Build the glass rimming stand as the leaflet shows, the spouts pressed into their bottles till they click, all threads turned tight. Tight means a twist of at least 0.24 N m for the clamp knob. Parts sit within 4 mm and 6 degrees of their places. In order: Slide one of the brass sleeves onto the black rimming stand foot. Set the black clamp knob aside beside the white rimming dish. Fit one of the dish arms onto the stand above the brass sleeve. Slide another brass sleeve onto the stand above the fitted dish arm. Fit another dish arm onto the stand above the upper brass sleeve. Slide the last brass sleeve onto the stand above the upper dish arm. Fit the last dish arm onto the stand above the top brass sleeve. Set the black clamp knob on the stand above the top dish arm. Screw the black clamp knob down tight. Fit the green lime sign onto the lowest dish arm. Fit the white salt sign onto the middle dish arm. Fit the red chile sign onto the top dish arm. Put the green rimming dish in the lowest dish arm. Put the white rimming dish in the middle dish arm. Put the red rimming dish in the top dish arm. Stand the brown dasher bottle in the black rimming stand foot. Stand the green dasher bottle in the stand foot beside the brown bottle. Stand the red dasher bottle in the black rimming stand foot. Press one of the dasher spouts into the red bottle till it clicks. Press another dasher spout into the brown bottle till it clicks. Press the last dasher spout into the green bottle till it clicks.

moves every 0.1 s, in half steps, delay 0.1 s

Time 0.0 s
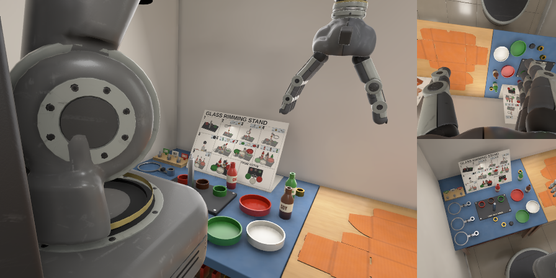C516 R566516388500600500411500546152t500408676i530590678m500590678r470590678e495415327

hold
Ri500503499r500503499
Ri500513494r500513494
Ri500520490r500520490
Ri500528483r500528483
Ri500521485r500521485
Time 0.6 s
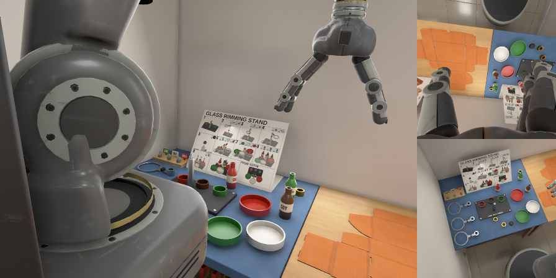C516 R566516388500600500411500546152t500408676i530611668m500590678r470611668e495415327

Ri500511491r500511491
Ri500505496r500505496
Ri500509492r500509492
Ri500509492r500509492
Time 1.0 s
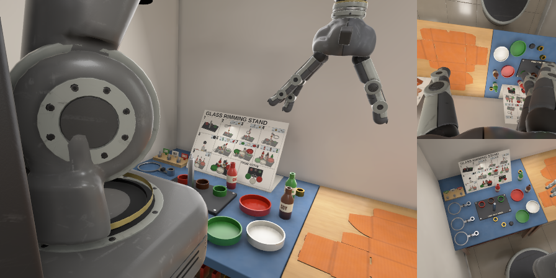C516 R566516388500600500411500546152t500407676i530621661m500590678r470621661e495415327

Ri500504496r500504496 B500500503
B500500509
Ri500501499r500501499 B500500518
Ri500504496r500504496 B500500528
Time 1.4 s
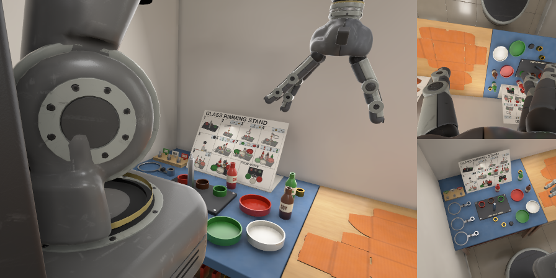C516 R564516391500600500410500544152t500407676i530621660m500590678r470621660e494415328

R499500502 B500500537
Ri500504497r500504497 B500500545
R497500501 B500500552
Ri500502498r500502498 B500500558
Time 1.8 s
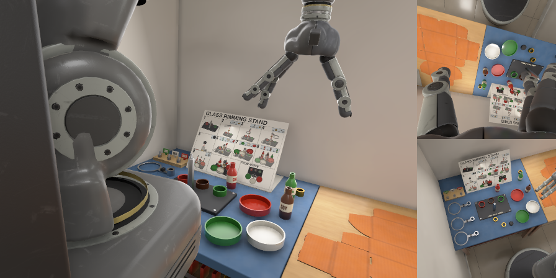C516 R550516404500600500405500531152t500407676i530624657m500590678r470624657e490415332

B500500564
B500500570
R499500502 B500500573
B500500577
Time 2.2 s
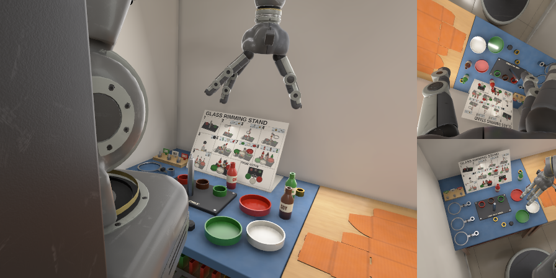C516 R526516420500600500401500510152t500407676i530625656m500590678r470625656e483415337

B500500579
B500500579
B500500578
B500500577
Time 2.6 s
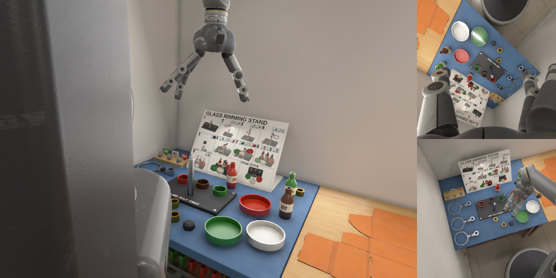C516 R494516431500600500401500486152t500407676i530625656m500590678r470625656e473415340

B500500575
B500500572
B500500568
B500500562
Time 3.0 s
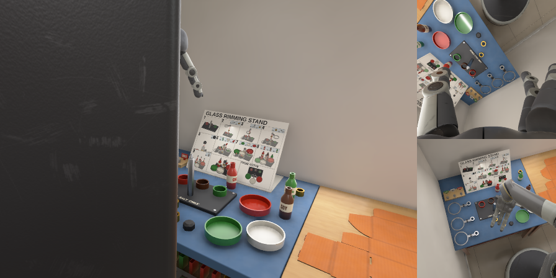C516 R464516435500600500407500464152t500407676i530625656m500590678r470625656e463415341

B500500555
B500500548
R503500499 B500500541
B500500533
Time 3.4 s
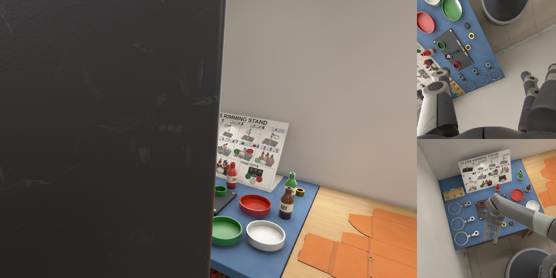C516 R443516433500600500413500450152t500407676i530625656m500590678r470625656e456415341

B500500524
B500500514
R503500502
B507500496
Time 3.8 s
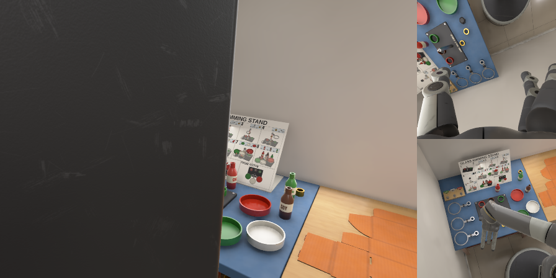C516 R436516432500600500416500446152t500407676i530625656m500590678r470625656e454415340

B518500487
B531499479
R497502505 B541499471
B550499467
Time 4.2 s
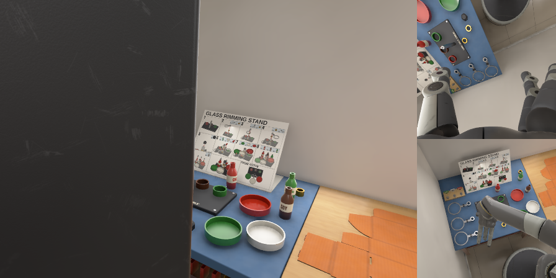C516 R438516444500600500413500451152t500407676i530625656m500590678r470625656e450415351

B557498462
B561498458
R501502503 B562498459
B560498460
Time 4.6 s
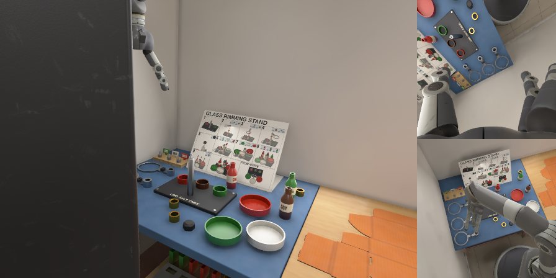C516 R443516470500600500408500462152t500407676i530625656m500590678r470625656e444415376

B556498462
B549498467
B540499473
B529499481
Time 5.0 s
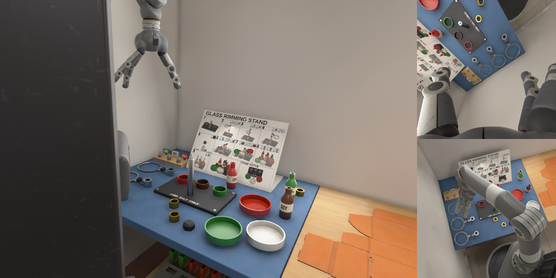C516 R450516490500600500404500472152t500407676i530625656m500590678r470625656e441415397

B517499489
R499498495
R498498496
hold
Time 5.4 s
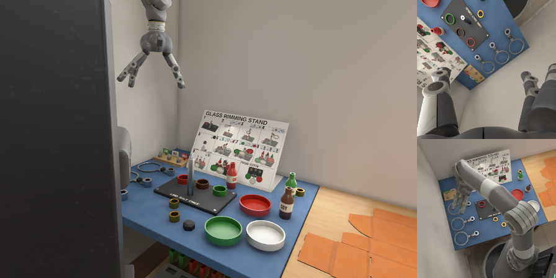C516 R451516493500600500404500474152t500407676i530625656m500590678r470625656e441415401

hold
hold
hold
hold
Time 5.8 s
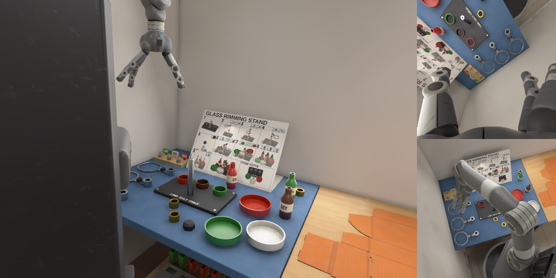C516 R451516494500600500404500474152t500407676i530625656m500590678r470625656e441415401

hold
R505496491500504500500
R509498480500508500500t500504500m500496500
R520524463500514500500t500512500m500488500
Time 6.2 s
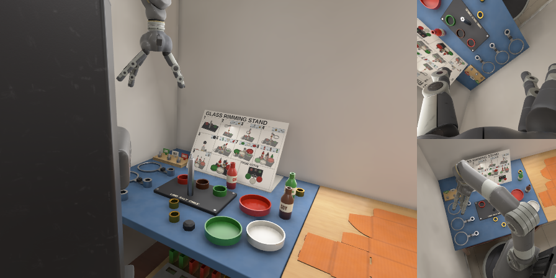C516 R452516491500600500403500477152t500408676i530625656m500589678r470625656e440414399

R528554449500520500500
R531568444500522500500t500510499m500490499
R533570440500522500500t500508499m500490499
R533568440500522500500t500507500m500489500
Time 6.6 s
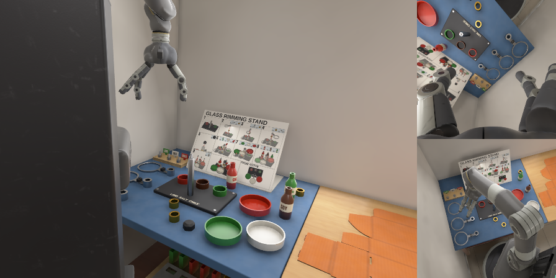C516 R459530479500600500400500493129t500422676i530625656m500574678r470625656e440413395

R532568442500524500500t500507500m500488500
R532570442500524500500t500507500m500487500
R531570439500522500500t500507500m500488500
R530570441500522500500t500508500m500488500
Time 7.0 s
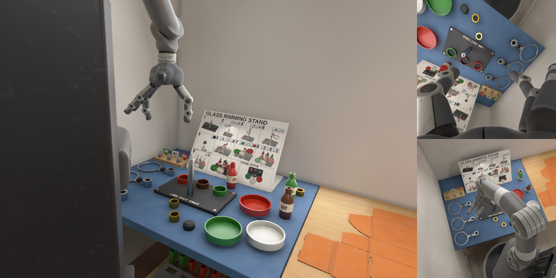C516 R467546466500600500401500511106t500430676i530625656m500559678r470625656e442413394

R531572444500522500500t500508499m500488500
R527578451501518498500t500509499m500488500
R523584458501516498500t500509500m500488500
R517588468500512500500t500510500m500488500
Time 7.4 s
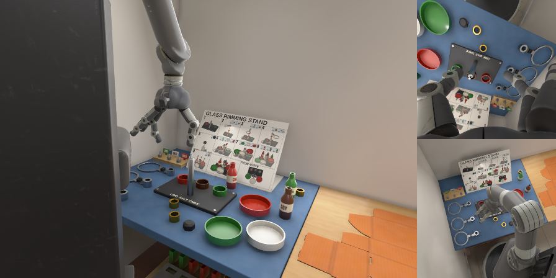C516 R473563455500600500403500526083t500439676i530625656m500545678r470625656e448416400

R512590479500508500500t500510500m500488500
R506594490t500510500m500495500
R502594497t500512500m500495500
R500590500501500498500t500512500m500496500
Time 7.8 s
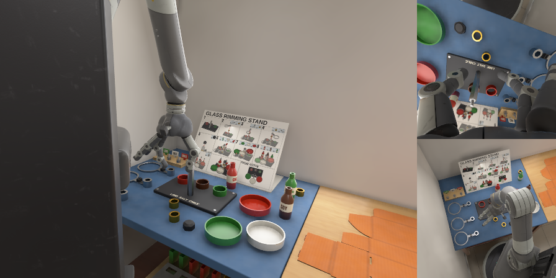C516 R475585452499600499405499530062t500450676i530625656m500535678r470625656e457425417

R499582502t500512500
R499560502t500512500
R500538500t500503500i500499501m500494499r500499501
R498518499t500511497i500494505m500481494r500494505
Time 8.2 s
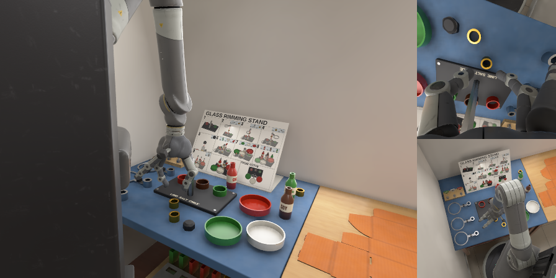C516 R475599452500600500405500530045t500462676i530625657m500531678r470625657e463434428

Rt500502500i500499500m500498500r500499500
Rt500503500i500501499m500506501r500501499
Rm500511503
hold
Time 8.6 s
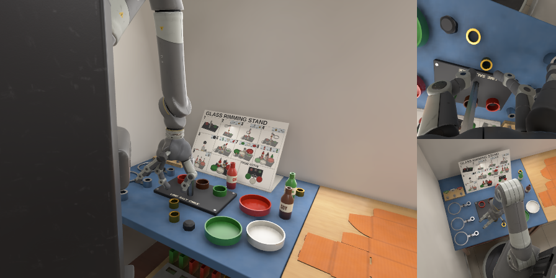C516 R474599452500600500405500530040t500466675i530624657m500529677r470624657e463435429

hold
hold
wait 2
R500518500
R500536500
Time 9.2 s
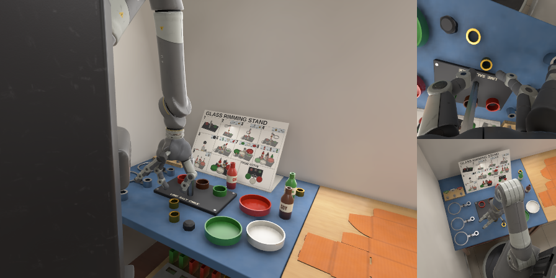C516 R474601452500600500405500530042t500466675i530625657m500531678r470625657e464436430

R501548503
R501552503
R499544502
R498530499t500503500m500496500
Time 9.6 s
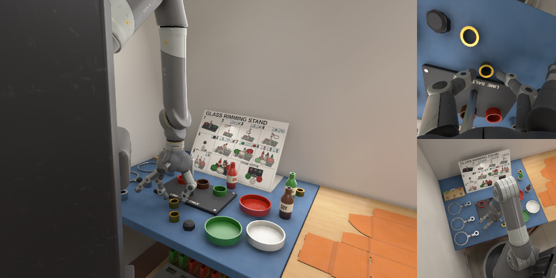C516 R474612452500600500405500530042t500466675i530625657m500531678r470625657e467445438

R500516500t500504500m500495500
hold
R500500500t500504500m500495500
Rt500504500m500495500
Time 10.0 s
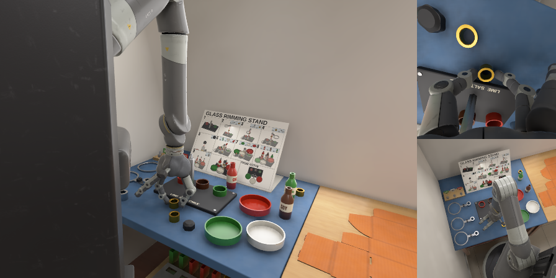C516 R474614453500600500405500530032t500470675i530625657m500526678r470625657e468447439

Rt500499500m500495500
Rt500502500i500499501m500496499r500499501
R500496500t500505499i500494505m500491497r500494505
R500480500500502500500t500509497i500493506m500488495r500493506
R500460500500508500500i500492506r500492506
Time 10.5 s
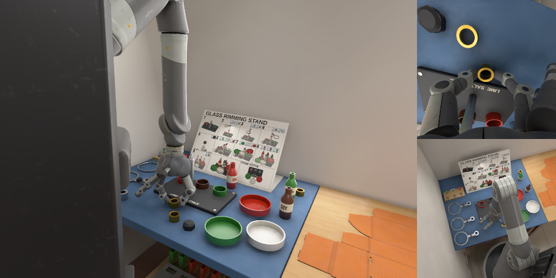C516 R474612453500600500405500531030t500471676i530620661m500523678r470620661e467445438

R500448500500528500500t500510497i500492506m500488496r500492506
R500444500500546500500t500509498i500492506r500492506
R500448500500556500500i500492505m500487496r500492505
R500452500499560502500i500492505r500492505
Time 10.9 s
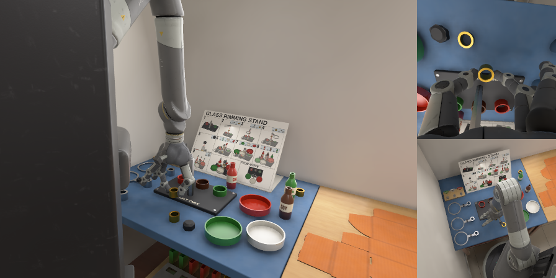C516 R474600453500600501419500559029t500472675i530611668m500524678r470611668e462435430

R498454499499558502500i500492505r500492505
R501454498500558500500i500492505r500492505
R500452500498560499500i500492505r500492505
R500452500497560501500i500493504r500493504
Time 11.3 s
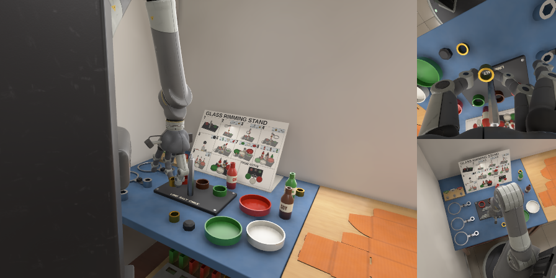C516 R474589452500600500454500589029t500472676i530601674m500524678r470601674e453428424

R499454502500558500500
R500454500500558500500
R500454500499558502500e453480477
R500454500499558502500e456482476
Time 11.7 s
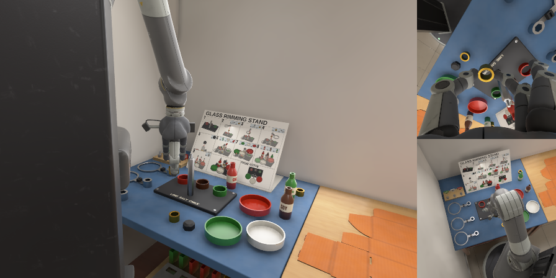C516 R474579452500600501499499600029t500472676i530597676m500524678r470597676e443422417

R499454502498558499500e463482471
R500454500498558499500e467482469
R501454498498558499500
R500454500500558500500
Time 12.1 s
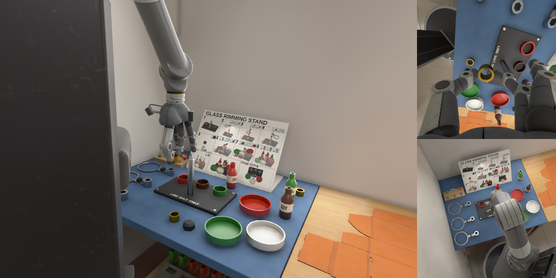C516 R474568452500600500543500590029t500472676i530597676m500524678r470597676e436418410

R500452500500560500500
R500452500497560501500
R502454501497558501500
R501454503500558500500
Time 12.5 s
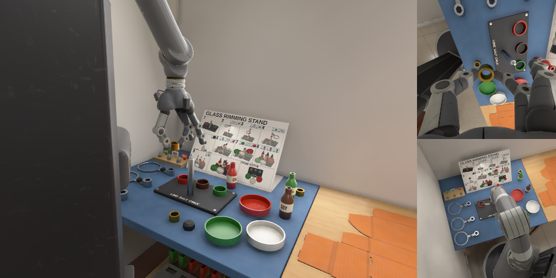C516 R474558452500600500579500561029t500472676i530597676m500524678r470597676e433415401

R502456501500560500500
R502458501498560499500
R505466508497558501500
R509476512499558502500
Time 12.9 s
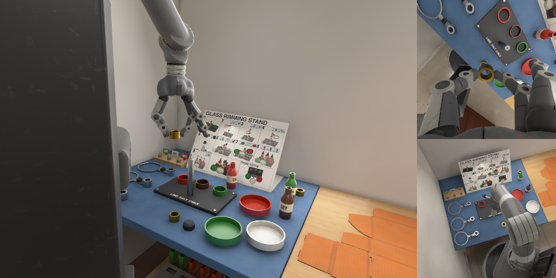C516 R475548453500600500598500519029t500472676i530597676m500524678r470597676e433413393

R514488515500560500500
R518496520500560500500
R522508525500558500500
R526516531500558500500
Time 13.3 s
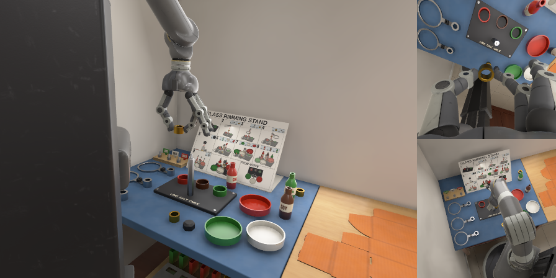C516 R479547457500600500596500473029t500472676i530597676m500524678r470597676e431414400

R528520531500558500500
R528520531501558498500
R527522530501558498500
R524524526500560500500
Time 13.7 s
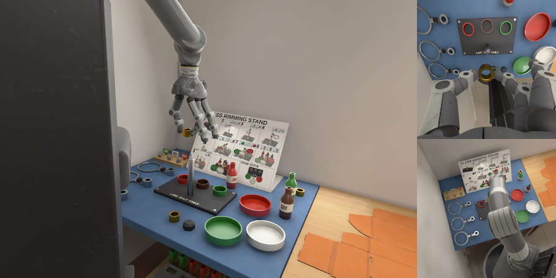C516 R485552465500600500574500433029t500472676i530597676m500524678r470597676e427421415

R517530519500560500500
R512536512501558498500
R505540503501554498500
R502542501501548498500
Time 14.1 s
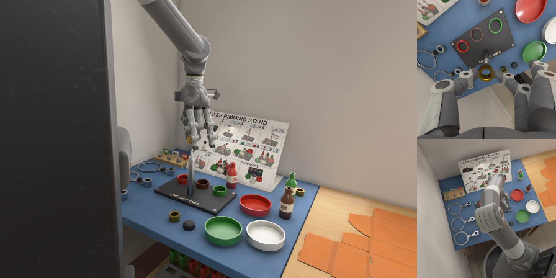C516 R488560467500600499537500407029t500472676i530597676m500524678r470597676e423428427

R500540500501530498500
R498532499500512500500
R498516499500504500500
R500504500
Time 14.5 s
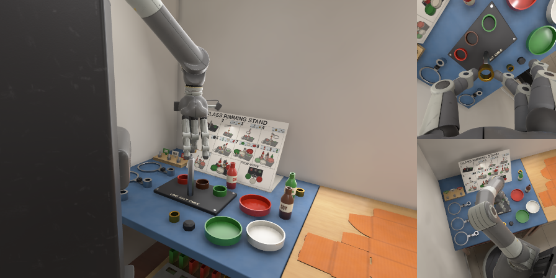C516 R488567468500600499522499402029t500472676i530597676m500524678r470597676e423432433

hold
hold
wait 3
R499512497499500497500
R499524497499500495500
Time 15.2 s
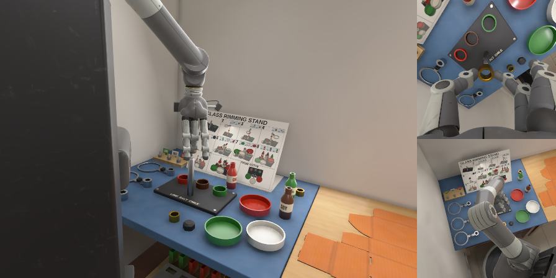C516 R488567468500600499522499402029t500472676i530597676m500524678r470597676e422433433

R500526500
R499522502499500497500
R500520500
R498522499
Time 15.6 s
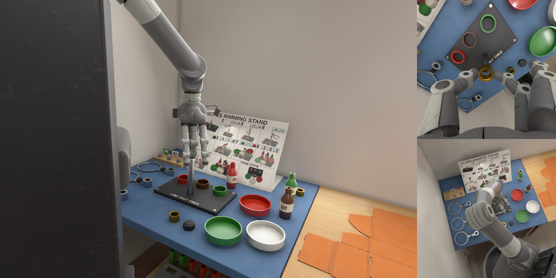C516 R487573467503600498522498402029t500472676i530597676m500524678r470597676e422436437

R500526500
R502524501
R500514500
hold
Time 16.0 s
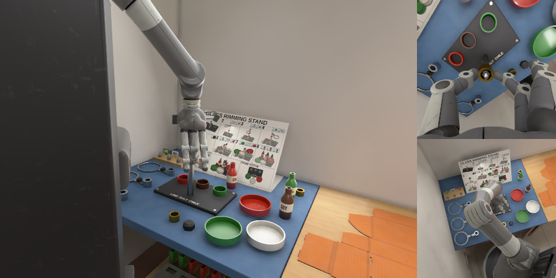C516 R487578467503600498522498402029t500472676i530597676m500524678r470597676e423438440

hold
hold
R502512501498500511500m500489497
R503524502497502521500t500507498m500491497
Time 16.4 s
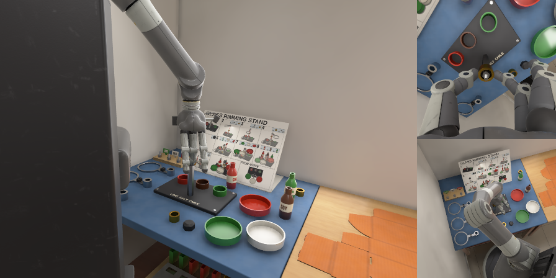C516 R487579467502600498522498403029t500472676i530597676m500524678r470597676e425439441

R508534502494502529500t500506498m500492498
R506538501494500534500t500505499m500492498
R506540501493500535500i500501499m500493498r500501499
R506540501493500535500t500504499r500502499
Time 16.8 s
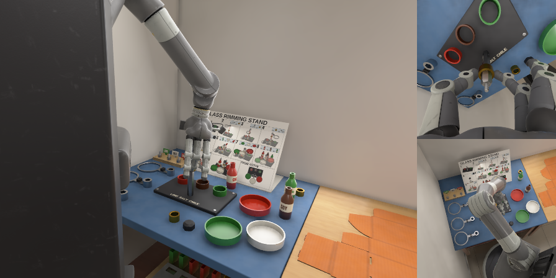C516 R488587468480598493522498402030t500472676i530597676m500525678r470597676e441448449

R506540501495502536500i500503498m500493498r500503498
R507542500495502536500i500504498r500503498
R506548501495500532500i500504498m500494499r500503498
R504554500495500527500i500503498r500503498
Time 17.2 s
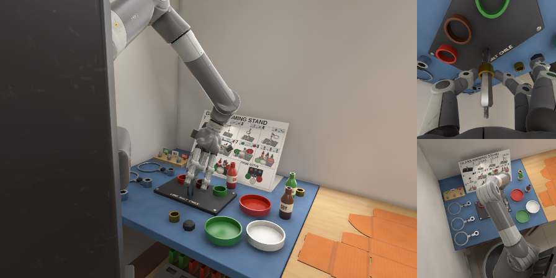C516 R489596468454588488522498402030t500472676i530600674m500525678r470600674e460463455

R503558499497500517500
R500556500i500502499m500493498r500503499
R500542500i500502499
R500524500i500502499r500502499
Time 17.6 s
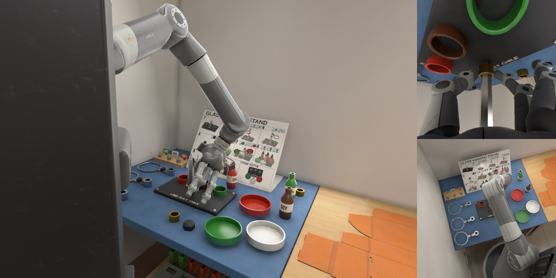C516 R489608468445582486522498403030t500472676i530603672m500525679r470603672e467476457

R500510500m500494498
hold
hold
hold
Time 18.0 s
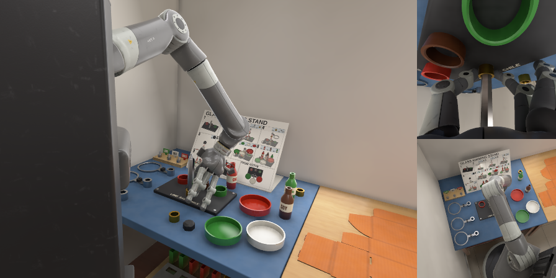C516 R489610468446583486522498402030t500472676i530605671m500525678r470604672e467476458

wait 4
Rt500502499m500497499
Rt500501500m500499500
Rt500498500m500501500
Rt500497500m500503500
Rt500496500m500504500
Rt500495500i500506497m500506500r500506497
Rt500497500i500514491m500504500r500513492
Ri500516488r500515490
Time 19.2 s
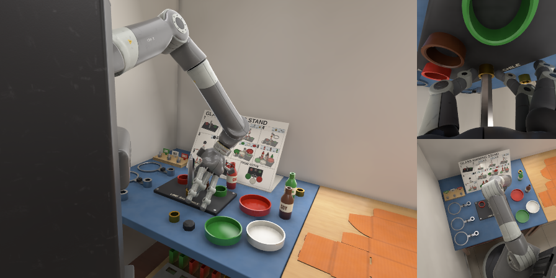C516 R489610468446583486522498402041t500467676i530608669m500530679r470608670e467476458

R498494499i500512490r500510492
R498474499i500507494r500506495
R500450500i500504497r500505496
R500422500
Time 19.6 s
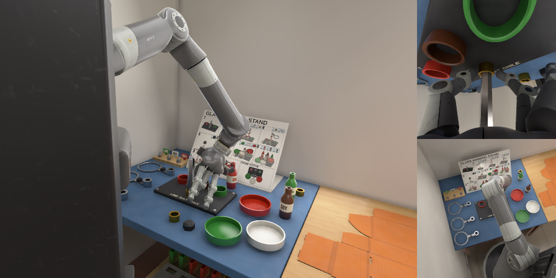C516 R489606468446583486522498402042t500466676i530623658m500532679r470619662e466472456

R501402498i500501499r500504496
R501394498
R500394500r500504496
R500394500r500503497
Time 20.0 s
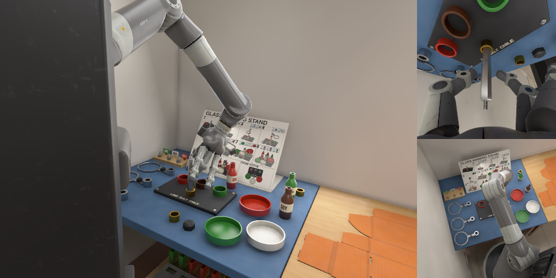C516 R489585468446583487522499402042t500466676i530624657m500532679r470621661e461455449

R501404491500500500500t500499500m500501499
R501430463501504494500
R500464433502508485500m500501500r500503497
R499500411503508479500
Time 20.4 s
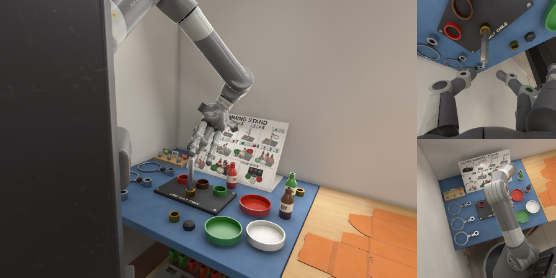C516 R489567462450586489519499402044t500466676i530624657m500532678r470620661e454441440

R500526402503510476500r500503497
R501534401504510474500r500503497
R501534401504510474500r500503497
R499534400502510473500r500503497
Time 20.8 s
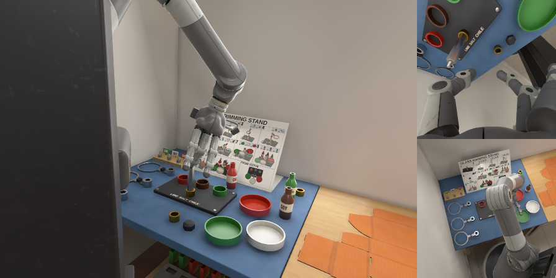C516 R490573441466594496511500401044t500465676i530624657m500533678r470618663e449432432

R498542408501510475500
R499564434500508481500
R501586463498504487500
R502596485r500506495
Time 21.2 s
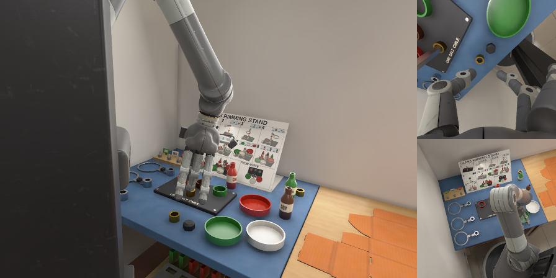C516 R490585423480598500505501400044t500465676i530624657m500533678r470616665e454435433

R500590496499500497500
R500566500
R499540502r500505496
R499518502r500505496
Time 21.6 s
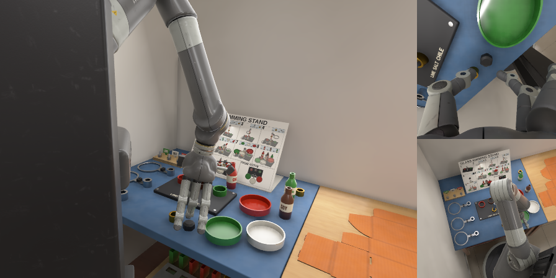C516 R490602422482598499505500400044t500465676i530624657m500533678r470618663e464446441

Rr500505496
R500500500r500504496
hold
Rr500503497
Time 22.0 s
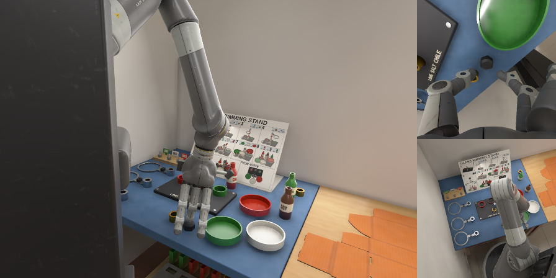C516 R490604422482598499505500400044t500465676i530624657m500533678r470622659e464446441

Rr500505496
Rr500503497
Rr500502498
hold
